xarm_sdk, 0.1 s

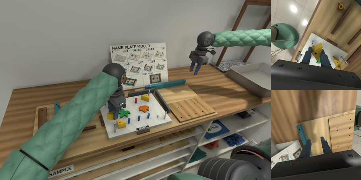R 683 -126 181, 0 0 -100, -100 -4 0, 33. L 491 453 139, 0 1 -100, 95 32 0, 28. Camera 26 570 647, 73 -33 -60, -35 -93 9
right.set_servo_cartesian([683.1, -125.6, 181.2, 179.8, -0.1, -87.9])
right.set_gripper_position(254)
left.set_servo_cartesian([491.4, 452.7, 139.2, 179.9, -0.4, 108.7])
left.set_gripper_position(215)

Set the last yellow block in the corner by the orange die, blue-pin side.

right.set_servo_cartesian([682.9, -125.7, 181.4, 179.8, -0.1, -87.9])
left.set_servo_cartesian([494.2, 397.6, 138.6, 180.1, -0.2, 114.7])
left.set_gripper_position(0)
